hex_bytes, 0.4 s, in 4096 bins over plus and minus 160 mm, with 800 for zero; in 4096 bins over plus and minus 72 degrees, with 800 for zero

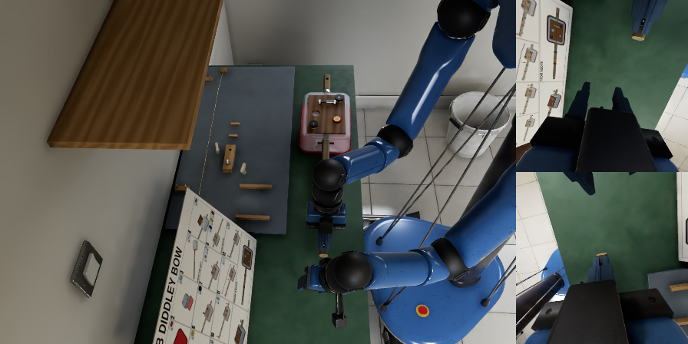R 93 1056 540, -3 95 -31, -99 0 11, 4. L 52 1034 418, -32 92 25, 94 34 -5, 44. Base. Camera 1142, -6 80 59, 100 8 0

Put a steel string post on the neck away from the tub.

7EB7FF82B80E802804C9F80080080080080080088A800800800
